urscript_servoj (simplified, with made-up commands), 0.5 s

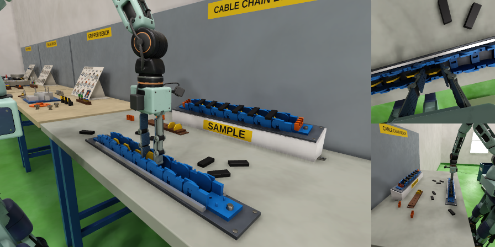R joints 12 36 -28 123 34 30 -66, 351 -233 52, 0 1 -100, 0 -100 -1, 45. Torso joints 426. Base. Camera 39 -666 282, 69 68 -26, 70 -71 2
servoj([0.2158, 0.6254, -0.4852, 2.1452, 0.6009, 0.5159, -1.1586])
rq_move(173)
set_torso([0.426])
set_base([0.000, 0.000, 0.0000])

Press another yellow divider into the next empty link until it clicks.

servoj([0.2299, 0.6430, -0.4667, 2.1416, 0.6144, 0.4998, -1.1691])
rq_move(190)
